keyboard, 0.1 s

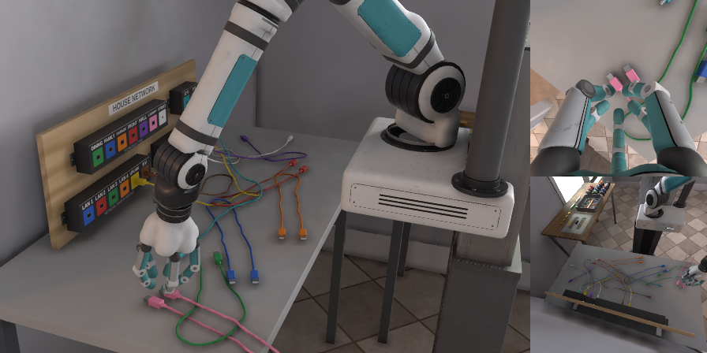R -173 638 936, -18 98 12, 83 21 -52, 30, tips 0 -23 147, 22 -7 146, 13 19 146, -13 19 146, -22 -7 147. Base. Camera 707, 1 41 91, 100 -3 0

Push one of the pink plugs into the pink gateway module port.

> a1 f3
